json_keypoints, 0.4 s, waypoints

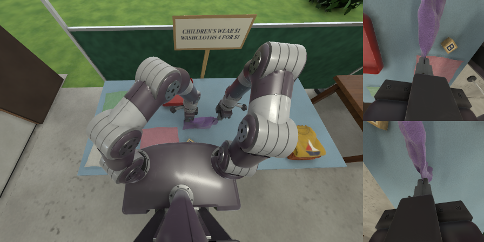R 332 -247 158, -6 1 -100, 100 0 -6, 3. L 327 -49 158, -5 5 -100, -100 1 5, 2. Base. Camera 2 -3 841, 42 -1 -91, -3 -100 0
{"right": {"points": [339.2, -248.9, 277.8, 320.7, -247.5, 158.7, 343.6, -247.5, 157.4]}, "left": {"points": [333.5, -55.0, 277.7, 316.1, -49.3, 158.5, 338.3, -49.4, 157.4]}, "base": [0.0, 0.0, 0.000]}

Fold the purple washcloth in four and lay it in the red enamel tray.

{"right": {"points": [339.2, -248.9, 277.8, 320.0, -247.5, 158.7, 344.4, -247.5, 157.3]}, "left": {"points": [333.4, -55.0, 277.6, 317.2, -49.3, 158.5, 337.2, -49.4, 157.4]}, "base": [-0.1, -0.2, 0.000]}
